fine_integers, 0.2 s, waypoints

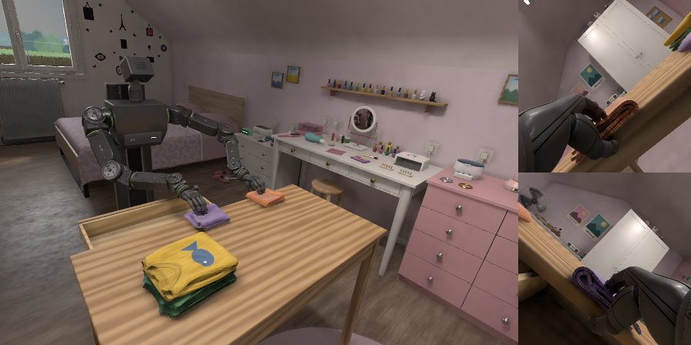R 735 -6 803, 68 1 -74, 74 1 68, 42, tips 12 12 105, 18 68 106, 3 67 106, -11 67 103, -23 63 91. L 729 294 805, 69 1 -73, -73 0 -69, 32, tips 13 -19 105, 18 -64 106, 3 -64 106, -11 -62 102, -23 -60 92. Base. Camera 1575 -502 1387, -67 64 -37, 66 75 8
73466,-646,80273,17827,17965,6988,4238,1242,1248,10488,1752,6826,10576,331,6666,10587,-1072,6650,10259,-2287,6274,9148,72905,29403,80545,-17819,17683,-7020,3212,1279,-1933,10457,1776,-6427,10559,329,-6382,10594,-1059,-6158,10225,-2347,-5986,9161,0,0,0

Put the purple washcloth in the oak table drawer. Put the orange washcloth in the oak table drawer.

72975,-641,80099,17409,17525,7505,3323,1244,1698,10490,1752,6429,10568,333,6139,10583,-1071,6092,10259,-2287,5769,9148,72377,29430,80442,-17176,17014,-7796,2314,1278,-2337,10457,1777,-5928,10553,330,-5851,10493,-1057,-5743,10222,-2347,-5477,9161,-21,-9,-5
